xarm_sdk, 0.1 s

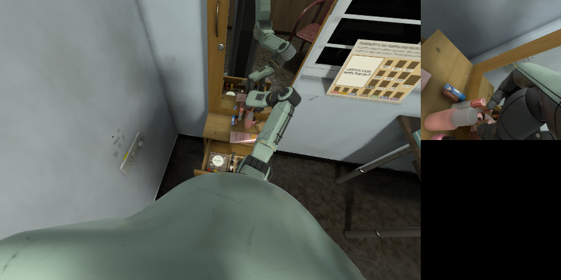R 758 -53 298, 43 -3 -90, 20 98 6, 15, tips 19 32 149, 21 80 150, 8 52 89, -13 48 80. Base. Camera 96 16 1005, 50 13 -86, 25 -97 0
arm.set_servo_cartesian([758.3, -53.0, 297.9, 176.0, 25.1, 166.7])
arm.set_gripper_position(114)
arm.move_thumb(19.3, 31.8, 149.0)
arm.move_index(20.7, 80.4, 150.5)
arm.move_middle(8.1, 52.2, 89.5)
arm.move_ring(-13.2, 48.4, 79.7)
base.move(0.0, 0.0, 0.0)

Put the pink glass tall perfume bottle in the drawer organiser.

arm.set_servo_cartesian([765.6, -51.9, 291.3, 177.5, 28.7, 181.4])
arm.set_gripper_position(113)
arm.move_thumb(19.1, 31.5, 148.1)
arm.move_index(20.6, 80.6, 150.5)
arm.move_middle(8.0, 53.0, 89.2)
arm.move_ring(-13.2, 48.2, 80.2)
